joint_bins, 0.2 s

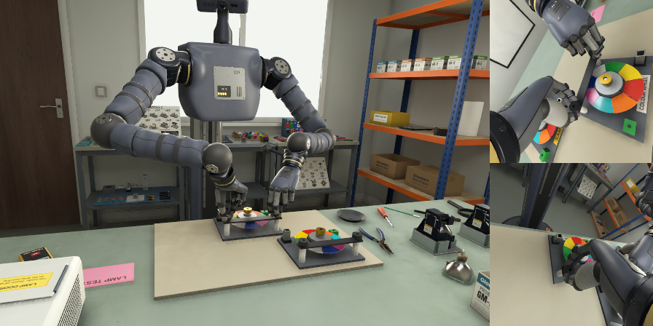R joints 46 39 -66 92 94 -83 -89, 405 -138 80, 0 0 -100, -68 74 0, 16, tips 13 31 124, 24 60 124, 7 65 125, -10 43 56, -22 42 51. L joints 30 30 -58 108 39 -61 3, 439 17 81, 0 0 -100, -55 84 0, 16, tips 14 -31 124, 24 -64 125, 5 -62 124, -10 -43 56, -22 -42 51. Torso joints 777. Base. Camera 1148 -489 444, -85 47 -24, 47 88 3

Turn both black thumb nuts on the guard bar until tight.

120 138 133 140 125 149 156 3 128 128 128 128 128 128 128 128 128 128 128 128 128 128 128 140 131 121 118 163 134 86 3 128 128 128 128 128 128 128 128 128 128 128 128 128 128 128 128 128 128 128
